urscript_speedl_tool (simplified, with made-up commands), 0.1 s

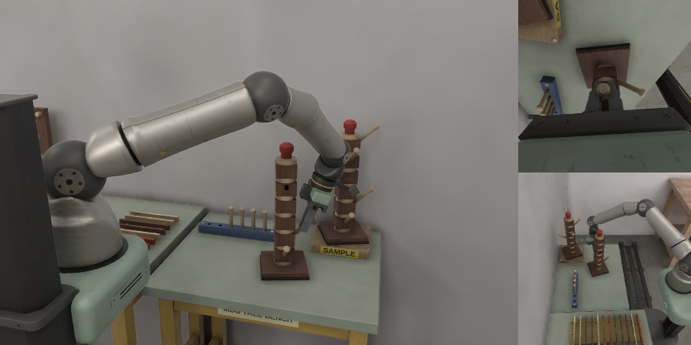R 126 540 1138, -34 94 -1, 3 0 -100, 10. Base. Camera 1391, 0 32 95, 100 -1 0

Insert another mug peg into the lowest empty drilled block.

speedl(in_tool([0.000, 0.000, 0.000, 0.00, 0.00, 0.00]), a=5)
rq_move(181)
set_base([0.000, 0.000, 0.00])
